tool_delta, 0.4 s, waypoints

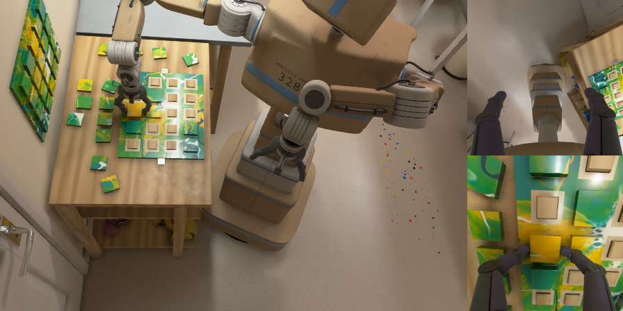R -177 1301 799, 0 100 0, 100 0 4, 49, tips 0 -35 146, 0 31 146. L 264 1033 481, 0 100 0, -92 0 38, 126, tips 0 75 146, 0 -74 147. Base. Camera 1328, 12 89 44, 99 -14 0

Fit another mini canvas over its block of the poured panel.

R500499489500500500505i500505500 L500500500500500500500
